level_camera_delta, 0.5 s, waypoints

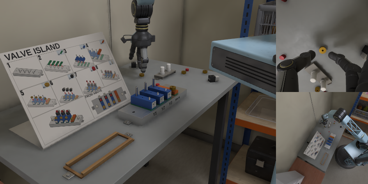R 16 405 1286, 0 100 0, -22 -1 98, 36, tips 0 -31 176, 30 124 157, 0 28 178, -30 125 157. Base. Camera 460, 0 39 92, 100 1 0

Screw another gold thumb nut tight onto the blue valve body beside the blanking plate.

R501529503500500500501t500500500i500500500m500500500r500499501 B500500500
